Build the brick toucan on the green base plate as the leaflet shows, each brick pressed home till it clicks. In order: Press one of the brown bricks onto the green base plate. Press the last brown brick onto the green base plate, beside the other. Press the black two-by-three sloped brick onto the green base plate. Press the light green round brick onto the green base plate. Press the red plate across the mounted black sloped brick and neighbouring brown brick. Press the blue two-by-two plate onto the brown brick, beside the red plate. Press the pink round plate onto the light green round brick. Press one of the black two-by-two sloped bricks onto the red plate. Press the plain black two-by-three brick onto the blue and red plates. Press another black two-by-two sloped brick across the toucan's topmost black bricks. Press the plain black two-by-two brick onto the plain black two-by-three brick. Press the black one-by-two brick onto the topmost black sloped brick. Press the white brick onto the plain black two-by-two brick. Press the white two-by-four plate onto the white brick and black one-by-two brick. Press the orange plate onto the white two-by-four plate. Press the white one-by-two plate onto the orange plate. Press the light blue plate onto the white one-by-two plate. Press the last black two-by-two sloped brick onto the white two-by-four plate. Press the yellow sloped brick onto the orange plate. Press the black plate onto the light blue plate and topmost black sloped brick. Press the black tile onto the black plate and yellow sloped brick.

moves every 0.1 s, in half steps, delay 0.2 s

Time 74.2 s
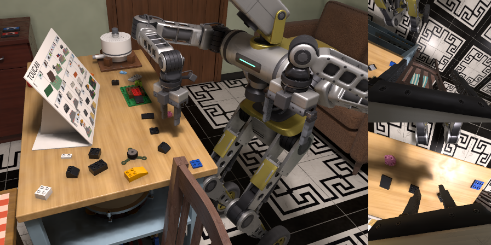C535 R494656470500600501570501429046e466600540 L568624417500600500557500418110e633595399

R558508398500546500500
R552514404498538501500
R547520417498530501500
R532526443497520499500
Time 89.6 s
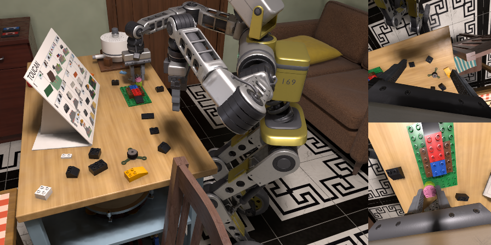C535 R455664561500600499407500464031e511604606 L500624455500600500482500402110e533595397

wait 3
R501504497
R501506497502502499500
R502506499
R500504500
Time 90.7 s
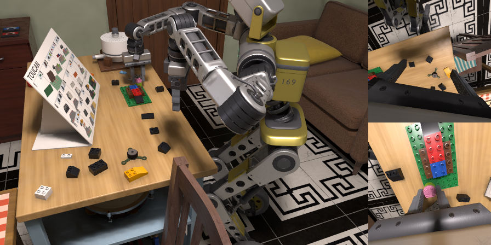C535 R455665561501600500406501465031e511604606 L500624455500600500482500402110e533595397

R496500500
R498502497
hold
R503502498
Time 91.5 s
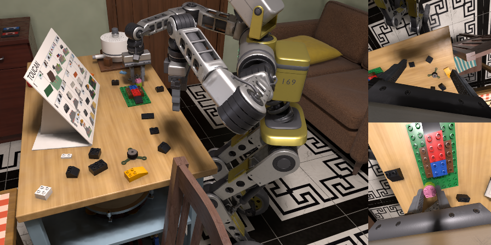C535 R455665560500600500406500465031e511605606 L500624455500600500482500402110e533595397

R505526504
R505522504
R502512503501500497500
R501502502
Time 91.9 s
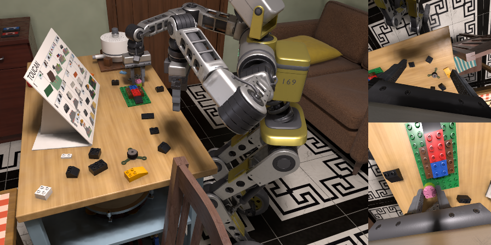C535 R455666560500600500406500465031e511605606 L500624455500600500482500402110e534595397

R501498502500500500500
R501498502500500500500
hold
hold
hold
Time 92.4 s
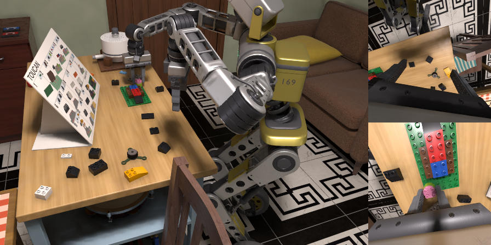C535 R455666561500600500406500465031e511605606 L500624455500600500482500402110e533595397

hold
R500500500500500500511
hold
hold
hold
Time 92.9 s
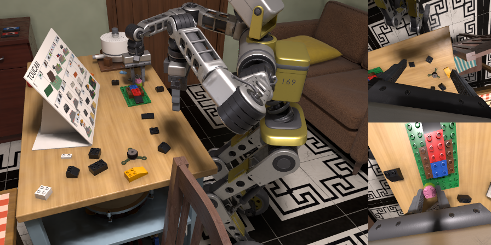C535 R455666561500600500406500465041e511605606 L500624455500600500482500402110e533595397

R500488500
R502466499
R526458493500500500510
R565466482e522468531
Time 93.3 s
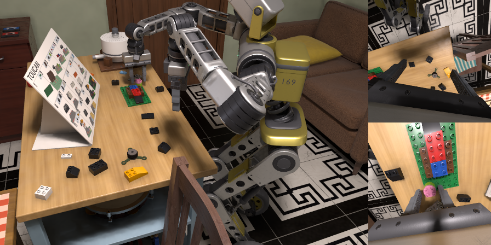C535 R455664561501600500406500465042e511605606 L500624455500600500482500402110e533595397

R587482477
R590494477500498500500
R573506481
R549514487
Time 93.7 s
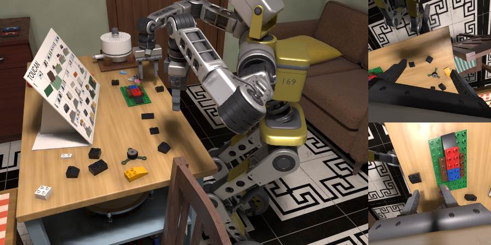C535 R469658557500600500406500465052e515599611 L500624455500600500482500402110e533595397

R526514493
hold
hold
hold
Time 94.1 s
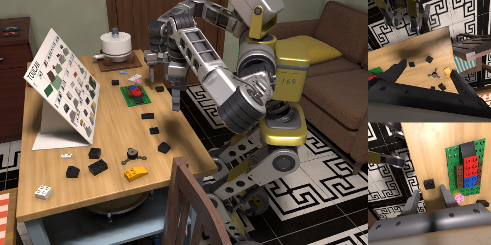C535 R479660554500600500407500464052e517599615 L500624455500600500482500402110e534595397

R504526502500502500500
R508552505500504500500
R508556505
R504542502
R500524500
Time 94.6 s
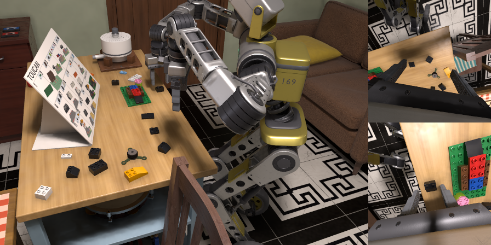C535 R479666555500600500406500466052e517601616 L500624455500600500482500402110e534595397

hold
hold
R500498500500500500467
hold
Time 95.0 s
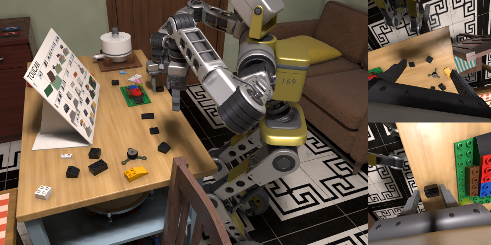C535 R480672555500600500406500466052e517604616 L500624455500600500482500402110e534595397

R500500500
hold
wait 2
R500478500500494500500
R497456499500482500500
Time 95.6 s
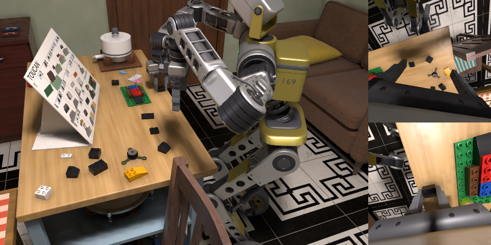C535 R480671555500600500406500466031e517604616 L500624455500600500482500402110e534595397

R491452494500450500500
R484458486500420500500
R479468483500406500500
R475478480500400500500
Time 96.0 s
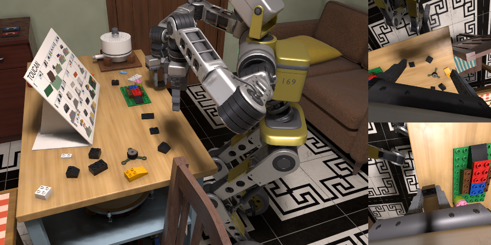C535 R479664555500600500414500450031e517602616 L500624455500600500482500402110e534595397

R474486479500398500500
R474490479500398500500
R474494481500398500500e484502472
R474496481500396500500e487498473
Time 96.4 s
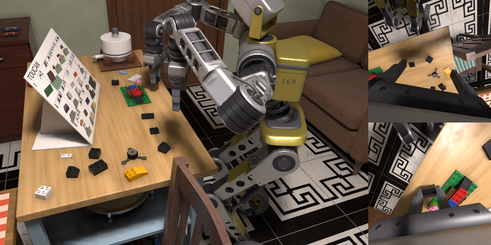C535 R473659550500600500479500402031e513602609 L500624455500600500482500402110e533595397

R474498479500396500500e487504473
R474500479498398501500
R474500479498398501500
R474502481501396502500
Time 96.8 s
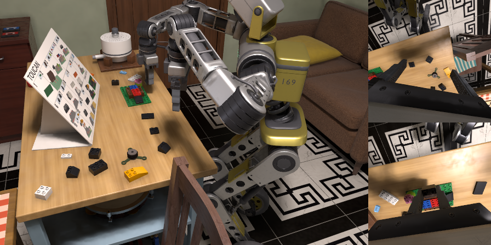C535 R468658545501600500553500415031e510603603 L500624455500600500482500402110e533595397

R471502478501396502500
R470504476500398500500
R470508476500406500500
R473510477500416500500
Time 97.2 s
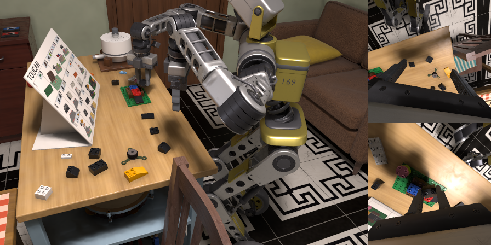C535 R461658541500600500597500477031e507605595 L500624455500600500482500402110e533595397

R479512483500438500500
R486514490500458500500
R493510497500478500500
hold
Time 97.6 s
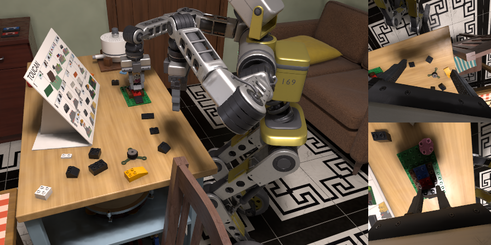C535 R457660537501600500596499527031e505607590 L500624455500600500482500402110e533595397

hold
hold
R500500500
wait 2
R504500500509502518500
R506500498518502531500
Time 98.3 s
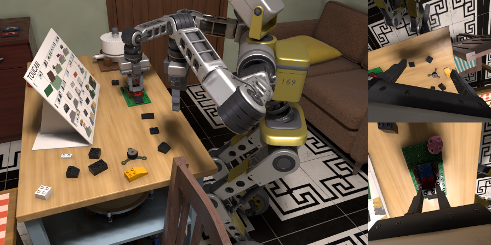C535 R456661536500600500593499536031e505608589 L500624455500600500482500402110e533595397

R504502500514502522500
hold
R496504500500500500500
R494502499
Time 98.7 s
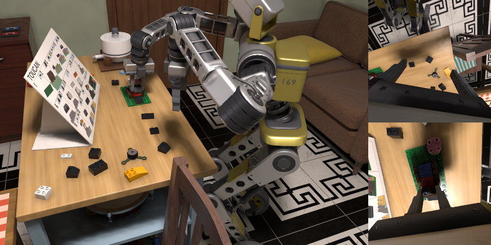C535 R457662536486599509593510536031e505605591 L500624455500600500482500402110e533595397

R496502500
R496502505
R499502506497500495500
R499504503491500487500
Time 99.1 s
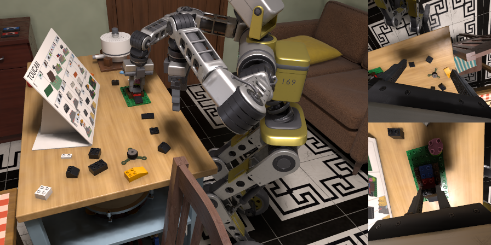C535 R456662536486599509593510536031e505605590 L500624455500600500482500402110e533595397

R500506500488500482500
R500508500487500480500
R503518501493500485500
R504530502
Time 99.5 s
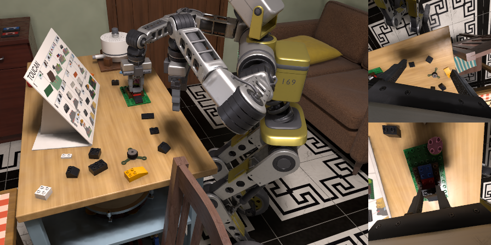C535 R456663537494600503593504535031e505607590 L500624455500600500482500402110e533595397

R504528502
R504524502
R503514501
R502504499
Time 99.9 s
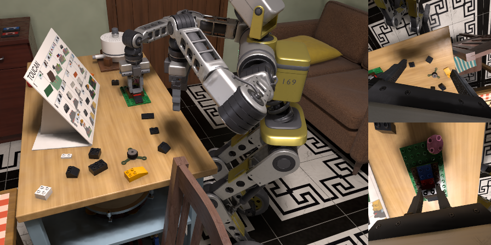C535 R456664537499600500594501535031e505609590 L500624455500600500482500402110e533595397

R502502499
hold
hold
hold
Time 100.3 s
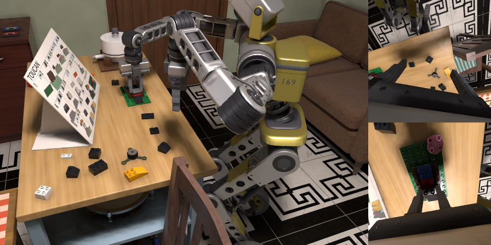C535 R456664537500600500594500535031e505609590 L500624455500600500482500402110e533595397

R500502500500500500511
hold
hold
hold
R500486500 L490498495500496500500
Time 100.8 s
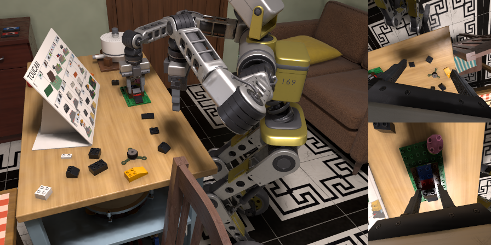C535 R456664537500600500594500535042e505609590 L500624455500600500482500402110e533595397

R500462500 L468492487500492500500
R512440511 L442502476500482500460
R534428530500498500500 L416524466500470500460
R553430552500496500500 L400544460500462500460
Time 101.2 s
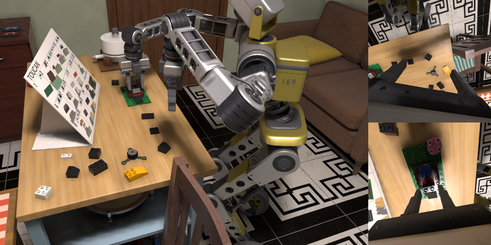C535 R457657538500600500594500535042e505605591 L493623452500600500490500401106e532594397

R570442567500496500500 L396556458500454500477e476498511
R581452576499496498500 L393562457498448501500e472490516
R586458578501494497500 L393562457498446501500
R587460579501494497500 L393562457499446503500e454500525
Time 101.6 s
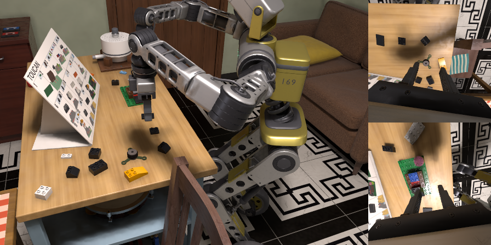C535 R469645549499600500593501537042e511600603 L474633445501600501518500402052e528595399

R586462580502494499500 L395564456499448503500e447508529
R586462580500494500500e576488577 L402566459499454503500e444518531
R586462578499492498500e582490571 L411568465499460503500e444522534
R586462578501492497500e585496564 L432562473499470503500
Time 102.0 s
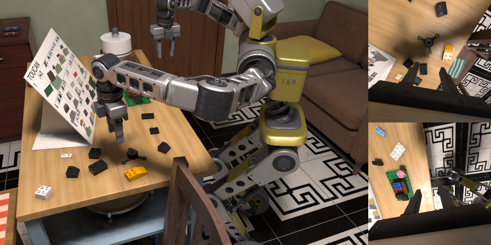C535 R487636566499600500591501542042e524597623 L451647435501600500554500416052e518594405

R586462580501494497500e596488557 L459550484499482503500
R588462581501494497500e603494552 L480532494
R587464579e601510546 L493514500501498502500
R583470577501496497500
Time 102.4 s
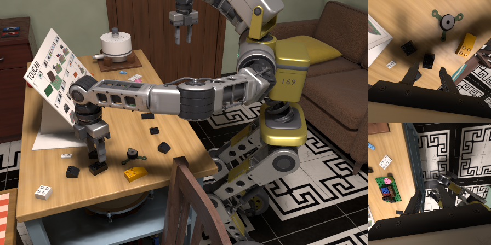C535 R505627583499600500589501546042e543595637 L439659430500600500569500428052e509598411

R577480571502494499500
R563494557e580524520
R541510538499498498500e560520511
R520516520
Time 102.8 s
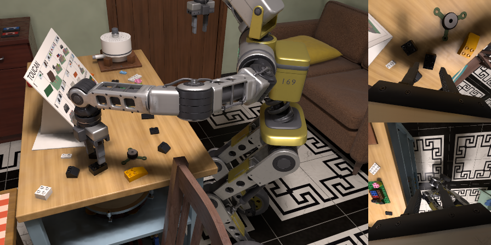C535 R524622600499600500587501549042e568600647 L439660430500600500569500428052e508598411

R508510509
hold
hold
hold
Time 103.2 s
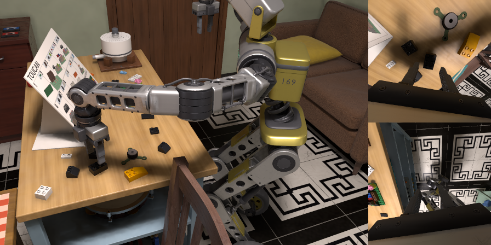C535 R527624603500600499587500550042e573602647 L439660430500600500569500428052e508598411

L498526501500498500500
L498550501
L500556500
L500544500
L501524502
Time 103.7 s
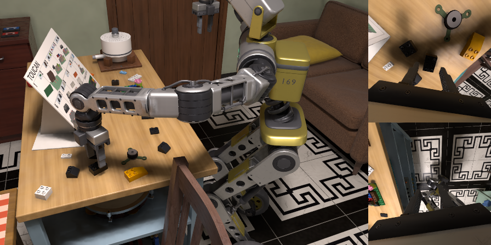C535 R527624603500600500587500550042e573602647 L438667430500600500570500428052e507601411

hold
L500500500
L500500500500500500467
L500500500
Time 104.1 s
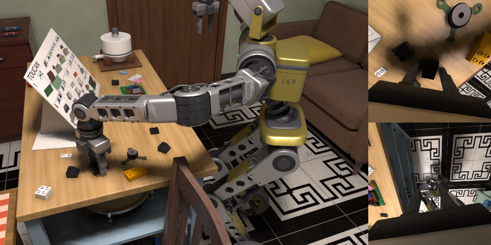C535 R527624603500600500587500550042e573602647 L439671430500600500570500428052e507602411

hold
hold
hold
hold
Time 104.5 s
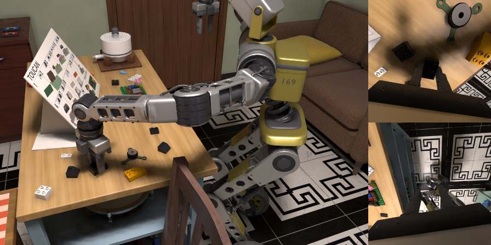C535 R527624603500600500587500550042e573602647 L439671430500600500570500428031e507602411

L500476504
L501456516500496500500
L507452551500488500500
L509460584500482500500e487472520
L512468607499476498500e479470533
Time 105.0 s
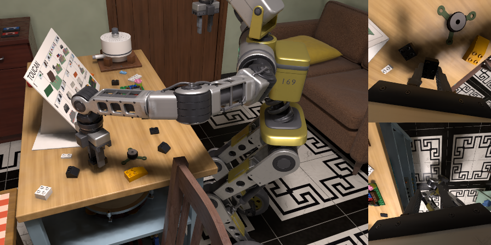C535 R527624603500600500587500550042e573602647 L439664435500600500573500431031e507600412

R500500500 L513478616500470500500e473474539
L514486617500468500500e472476545
L514486617500464500500
L514488617500462500500
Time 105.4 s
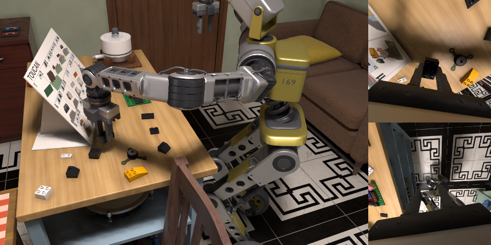C535 R527624603500600500587500550042e573602647 L441659456500600500584500445031e503595418

L514488617502460499500
L514488617502458499500
L514488617501458502500e472478578
L514488617501460502500e477478582
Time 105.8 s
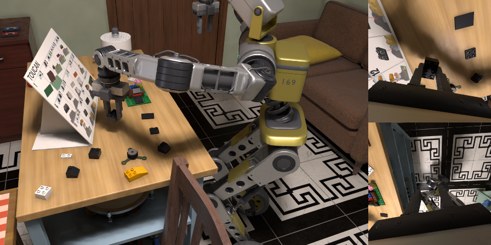C535 R527624603500600500587500550042e573602647 L445656482501600500596499471031e496591430

L513488616500460500500e480484587
L513488616500460500500e483490592
L514488617501462502500e488492596
L514490617501466502500e495498599
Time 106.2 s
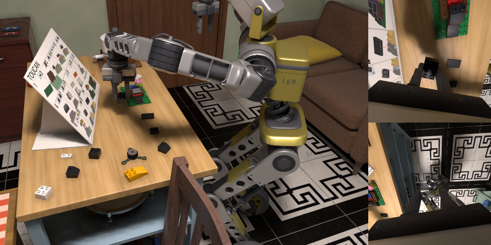C535 R527624603500600500587500550042e573602647 L448654508501600499600499501031e490586449

L513494616500470500500e500508603
L512502607500474500500e504516598
L510510593501478502500e508518586
L508518564501486502500e508518559
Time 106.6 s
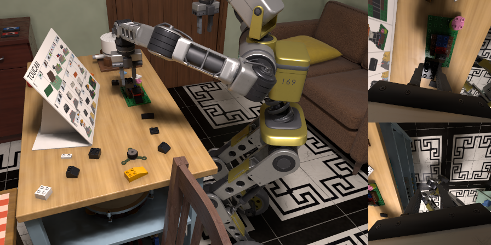C535 R527624603500600500587500550042e573602647 L451652536501600499596500528031e489587476

L505522537502492499500
L501516516
L499506503501500502500
hold
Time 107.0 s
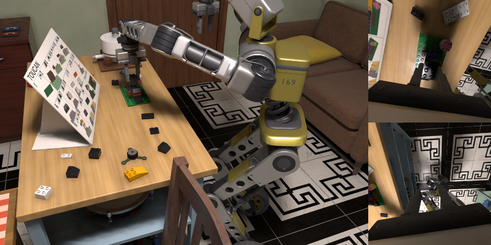C535 R527624603500600500587500550042e573602647 L452656546501600500593499536031e490591485

hold
L500500500
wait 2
L503508501485498503500
L504516502471498507500
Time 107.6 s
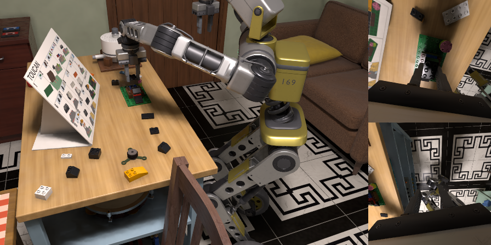C535 R527624603500600500587500550042e573602647 L452656546500600500594500535031e490591485

L505522504474498507500
L502522499486500504500
L499518498494500502500
L499510498498500501500
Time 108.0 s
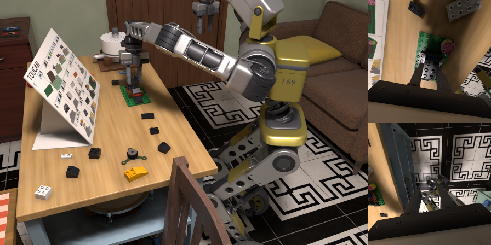C535 R527624603500600500587500550042e573602647 L453660546496599484593510536031e493594494

L497504499
L493500497
L497500495
L501500494
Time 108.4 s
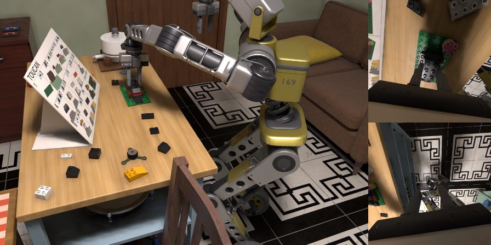C535 R527624603500600500587500550042e573602647 L452661545495598483593510536031e493595495

L502502496508500497500
L502504499516500495500
L500506500522500493500
L500510500522500493500
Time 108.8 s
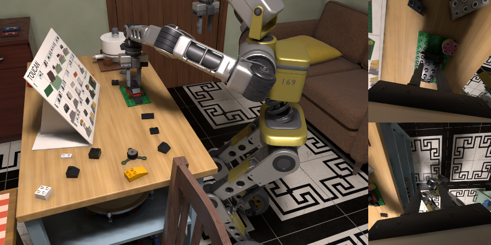C535 R527624603500600500587500550042e573602647 L452662545497599489593507536031e491594491

L503522498514500496500
L505534497502500496500
L506536498
L506528498
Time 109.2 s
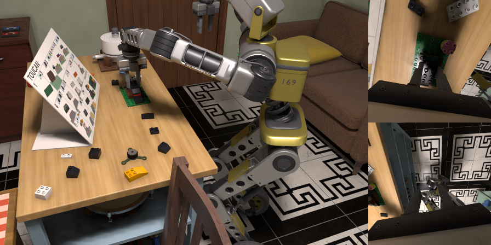C535 R527624603500600500587500550042e573602647 L452663545499600500593501536031e489594484

L503518498499500498500
L502506499
L500502500
hold
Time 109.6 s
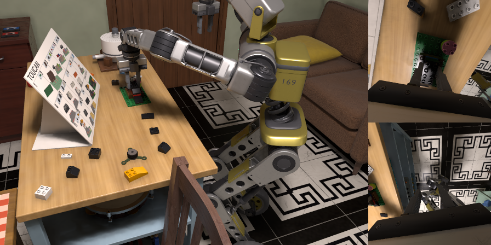C535 R527624603500600500587500550042e573602647 L452663545500600500593500537031e489594484

hold
hold
L502502499500500500511
hold
L500502500
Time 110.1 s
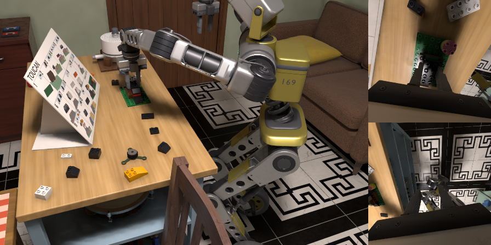C535 R527624603500600500587500550042e573602647 L452663545500600500593500536042e489594484

hold
L500494500
L500472500
L501448494500500500510
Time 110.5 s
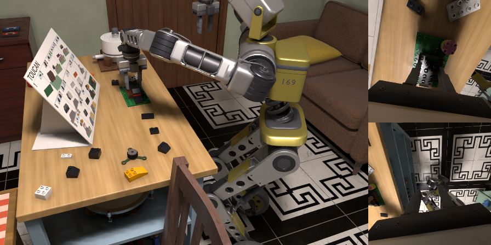C535 R527624603500600500587500550042e573602647 L452664545500600499593500537042e489594484

L515444461500494500500
L530452421500488500500e506438413
L540470393500482500500e511440385
L545490382499476498500e519454378
